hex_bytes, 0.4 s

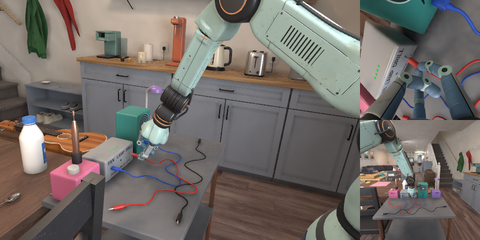R -107 426 815, -44 88 18, 82 47 -31, 12, tips 0 28 102, 7 0 144, -7 1 143. Base. Camera 471, 2 34 94, 100 -6 0

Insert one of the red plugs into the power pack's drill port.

7FF7E780C800800800EBE800800800800800800800800800800800800
